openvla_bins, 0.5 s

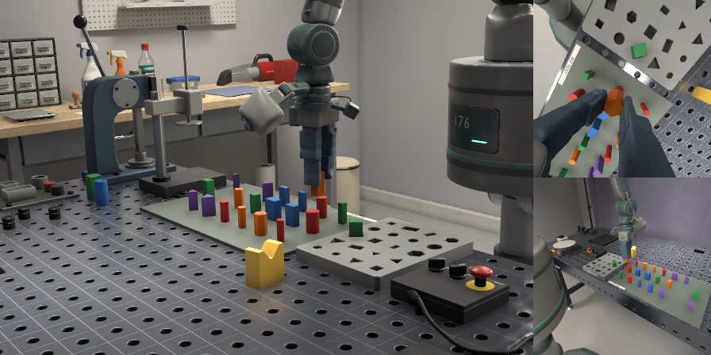R 89 2 1283, 2 97 22, -57 20 -80, 25. Base. Camera 425, -4 -97 -24

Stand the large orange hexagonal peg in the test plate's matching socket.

188 142 59 127 106 124 0 128 128 128
